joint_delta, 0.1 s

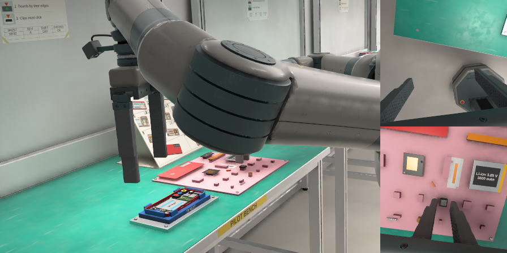R joints 87 70 -85 120 90 -92 70, 493 -393 40, 0 0 -100, -34 -94 0, 27. L joints 111 55 -85 108 -71 107 -123, 529 320 247, 0 0 -100, 0 -100 0, 128. Torso joints 587. Camera 233 1052 476, 27 -94 -22, -96 -27 -7

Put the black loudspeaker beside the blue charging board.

R485500494500486514500500
